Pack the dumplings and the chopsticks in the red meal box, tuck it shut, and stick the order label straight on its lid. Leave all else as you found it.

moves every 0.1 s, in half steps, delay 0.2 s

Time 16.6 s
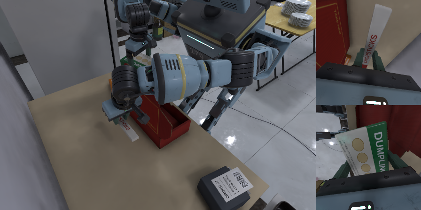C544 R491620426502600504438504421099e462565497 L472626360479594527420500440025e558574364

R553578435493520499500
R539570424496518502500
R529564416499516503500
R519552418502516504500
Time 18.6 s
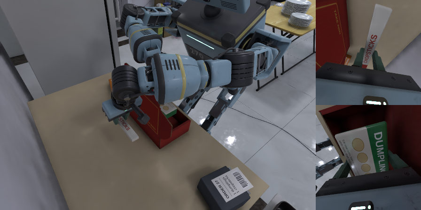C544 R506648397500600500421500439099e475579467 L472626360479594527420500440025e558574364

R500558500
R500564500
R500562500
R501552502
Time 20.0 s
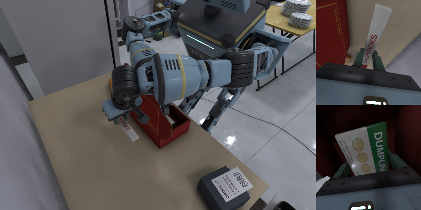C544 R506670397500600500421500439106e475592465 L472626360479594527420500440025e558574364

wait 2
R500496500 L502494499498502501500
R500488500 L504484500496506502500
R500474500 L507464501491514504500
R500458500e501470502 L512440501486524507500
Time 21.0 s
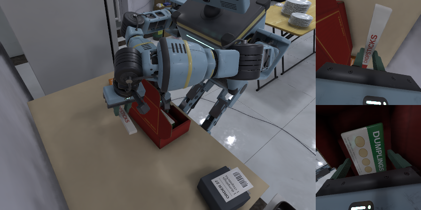C544 R506659397500600500421500439108e475584466 L476611360477596519410487459025e564563365

R475442556492496506500 L527388505473548513500
R467448575492496511500 L532398507474550510500
R460452589493498514500 L544426513475552507500
R456452598494504520500 L558462519477554502500e552500469
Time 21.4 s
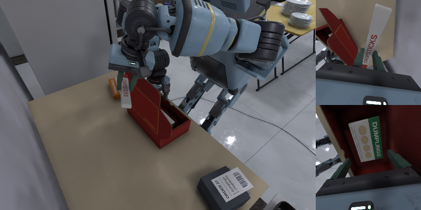C544 R502645406497600495423494437108e467573479 L481586361472596508404472498025e571552367

R455450601497508521500 L576500526476558496500e556526449
R454450599499508521500 L591532528476560491500
R449452599500508513500e485462604 L599552533477564489500
R447454600503506501500e483480619 L604560537478566486500
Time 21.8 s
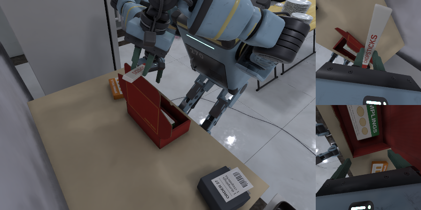C544 R492634428482598490423480440108e461563500 L496580366473596501413476543025e584554358

R449458599503502488500e482506630 L604562537478564486500
R448460597503498474500e483528638 L606564537477564484500
R452466587503496470500e488544620 L601564536477564484500
R459470572504494471500e493548594 L592564536480564485500
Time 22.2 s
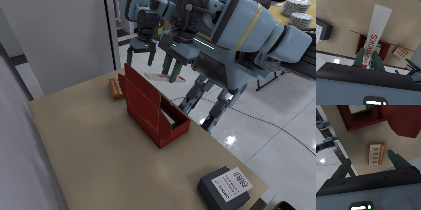C544 R481624449484598491421482442108e457563528 L518593374480598493443494582025e599559351

R468478555502496477500e498542563 L572568537483564482500
R479486534502498486500e501524539 L542572538485562478500
R489494519503498492500 L503578539490560474500
L465582539493560470500
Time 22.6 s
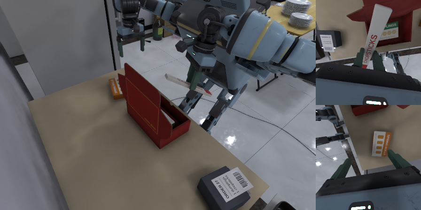C544 R473618463503600492421498439108e457571544 L536606381487598485488513598025e605563348

L440584537495558467500
L429584538497558466500e373518535
L425586538495558467500e374518548
L425584538496556469500e378532555
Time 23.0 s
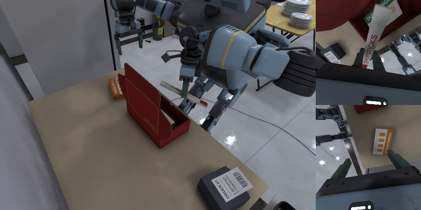C544 R472617465506600493421500438108e457571545 L527624390502598483535515592025e581568352

L433582531495550471500e393544555
L443584525496540478500e412548552
L460582519499530483500e437546541
L475574512500518491500
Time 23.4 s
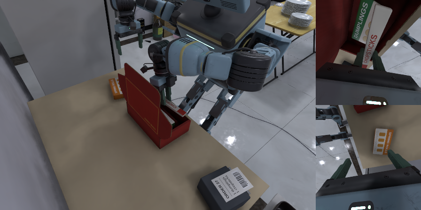C544 R472617465505600493421500438108e457571544 L512642397517595476571505570025e557576364

L486562504499510498500
L496548500
L500530500500500500500
L500516500
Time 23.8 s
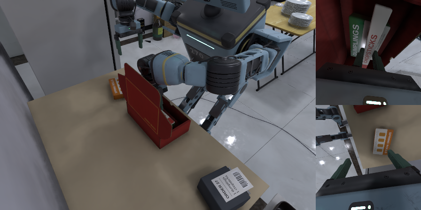C544 R472617465505600493421500438108e457571544 L507658399521594473580500560025e551585368

hold
hold
L499502498500500500517
hold
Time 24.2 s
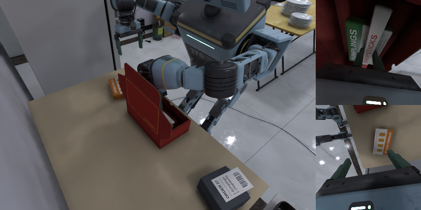C544 R472617465505600493421500438108e457571545 L507661399521594473580500561025e551586368

hold
hold
hold
hold
L499500498
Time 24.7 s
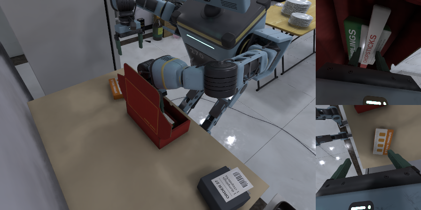C544 R472617465505600493421500438108e457571545 L507661399521594473580500560042e551586368

L499486498
L499464498
L500430500
L501402502e515444499
L500386500e518430505
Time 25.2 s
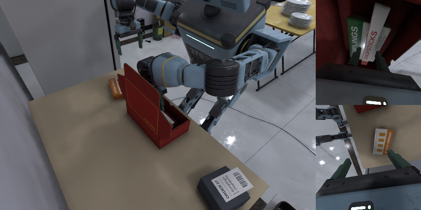C544 R472617464505600493421500438108e457571545 L506653399521594473580500561042e552582367

L500378500
L500378500
L499376498e521422521
L499378498e523416529
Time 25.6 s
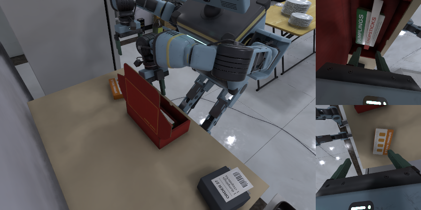C544 R472617465505600493421500438108e457572545 L507627399520594473580500560042e556568368

L498380501e518434529
L500384500e515450526
L500394500e510458526
L500420500e506470522
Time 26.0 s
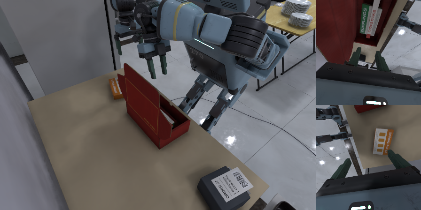C544 R472617465505600493421500438108e457572544 L507600399520594473580500560042e561553374

L500450500e502482514
L499478498
hold
L500502500
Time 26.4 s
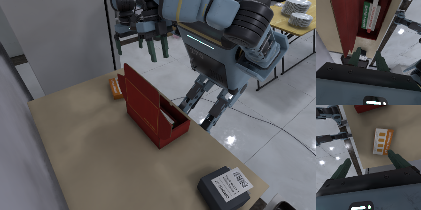C544 R472617465505600493421500438108e457571544 L507588399520594473580500560042e562548378

hold
hold
B498504500
B493512500
B487520500
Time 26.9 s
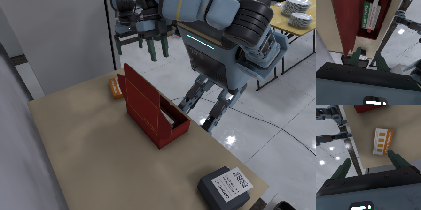C544 R472617464506600493421500438108e457572544 L507588399521594473580500560042e562548377

B483527500
B481530500
B481530500
B482527500
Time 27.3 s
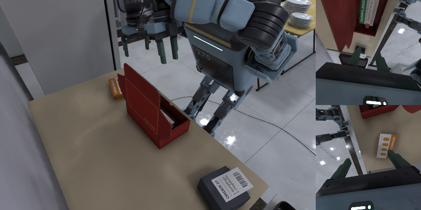C544 R485617460505600493421500438108e469572540 L519588394521594473580500560042e574548373

B486522500
B490516501
hold
hold
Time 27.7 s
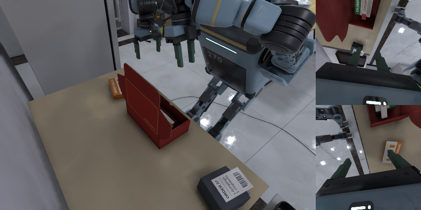C544 R496617456505600493421500438108e480572536 L531588390520594473580500560042e585548369

hold
hold
hold
hold
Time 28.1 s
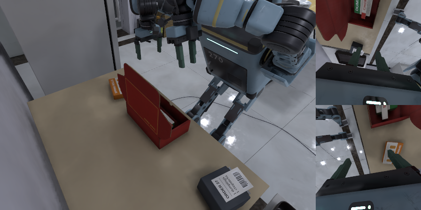C544 R495617456506600493421500438108e480572536 L530588391521594473580500560042e585548369

hold
hold
L491502500504500503500
L482506500511500508500
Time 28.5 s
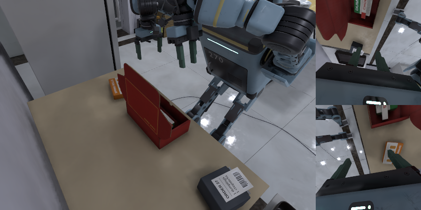C544 R496617456505600493421500438108e480572536 L530588390521594473580500560042e585548369

L467510500520500515500
L450512501528500522500
L433514503539500530500
L420512504546500536500e504540465
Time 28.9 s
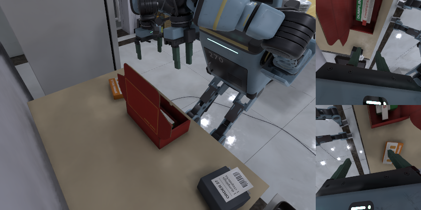C544 R496617456505600493421500438108e480572536 L523590390510599486580500560042e585552366

L415508502549498539500e504544465
L411502504553498542500e501554464
L411500498554500541500
L413500493551500538500
